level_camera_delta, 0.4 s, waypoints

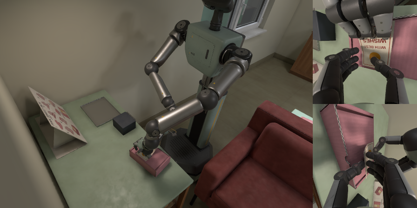R 45 951 729, -52 58 -63, -38 -82 -44, 0, tips 0 -6 143, 23 12 146, 0 10 145, -23 12 146. L -16 952 685, -19 89 42, 63 44 -64, 29, tips 0 23 144, 23 -23 146, 0 -23 146, -23 -23 146. Base. Camera 1824, 4 65 75, 100 -7 0

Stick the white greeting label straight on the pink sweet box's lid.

R500500500499502500506t500495500i500502500m500500500r500501500 L500502500501500501504t500504501i500500500m500500500r500500500 B500500500
